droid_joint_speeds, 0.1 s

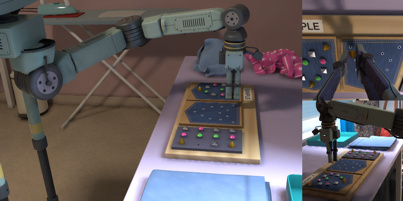R joints -54 101 84 73 80 99 -18, 803 175 75, 0 0 -100, -4 -100 0, 13. Torso joints 525. Camera 761 -971 556, -18 90 -40, 98 17 -6

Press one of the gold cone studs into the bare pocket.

[-0.01, -0.01, 0.01, -0.02, 0.01, -0.01, 0.03, 1.00, 0.000]
